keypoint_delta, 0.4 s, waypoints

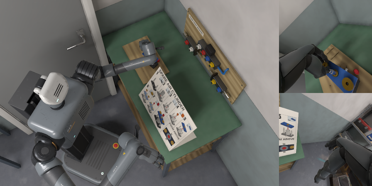R 4 1450 291, 0 100 0, 91 0 -41, 96, tips 17 -13 122, 29 106 124, 6 107 125, -18 107 121. L -14 1635 1029, 0 100 0, 29 0 -96, 14, tips 17 -34 122, 25 -61 123, 6 -67 124, -13 -40 62. Camera 1745, -3 91 40, 100 4 0

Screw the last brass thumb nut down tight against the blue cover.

R500500500 L499500497481501515518501486t501483494i500507498m500512496r500499495
